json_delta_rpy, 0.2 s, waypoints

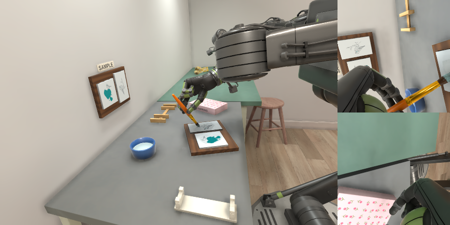R 362 -342 119, 50 64 -59, -71 -8 -70, 8, tips 15 30 125, 16 63 125, 7 44 75, -10 40 66, -22 39 59. L 486 -13 110, 42 70 -57, -85 52 0, 8, tips 15 -34 125, 24 -56 125, 6 -57 125, -10 -43 56, -22 -42 51. Base. Camera 433 568 341, 18 -91 -38, -98 -15 -11

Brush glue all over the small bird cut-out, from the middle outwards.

{"right": {"position": {"x": -0.1, "y": -0.2, "z": 0.0}, "thumb": {"thumb_x": 0.0, "thumb_y": 0.3, "thumb_z": -0.4}, "index": {"index_x": -0.1, "index_y": 0.3, "index_z": 0.0}, "middle": {"middle_x": 0.0, "middle_y": -0.1, "middle_z": 0.0}, "ring": {"ring_x": 0.0, "ring_y": 0.0, "ring_z": 0.1}, "little": {"little_x": 0.2, "little_y": 0.0, "little_z": 0.0}}, "left": {"position": {"x": 19.4, "y": 1.5, "z": 4.0}, "rotation": {"roll": 0.0, "pitch": -0.1, "yaw": -0.1}, "grip": 0.00, "thumb": {"thumb_x": 3.0, "thumb_y": -16.9, "thumb_z": -6.3}, "index": {"index_x": -1.6, "index_y": 9.5, "index_z": -3.7}, "middle": {"middle_x": -0.3, "middle_y": 6.4, "middle_z": -2.7}, "ring": {"ring_x": -0.2, "ring_y": 0.2, "ring_z": -0.1}, "little": {"little_x": 0.4, "little_y": 0.0, "little_z": -0.1}}}
